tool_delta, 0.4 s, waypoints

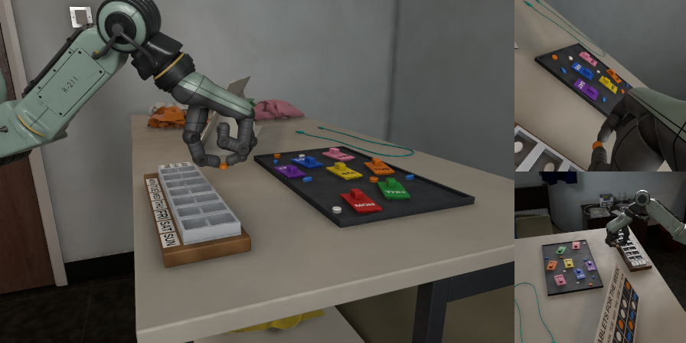R -59 174 606, 2 100 0, 94 -2 34, 2, tips 22 40 129, 24 68 131, 8 54 76, -14 52 68. Base. Camera 230, -1 29 96, 100 3 0

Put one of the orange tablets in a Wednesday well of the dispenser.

R506451516501501500498t501505497i501495497m500500501r500500500 B500500500
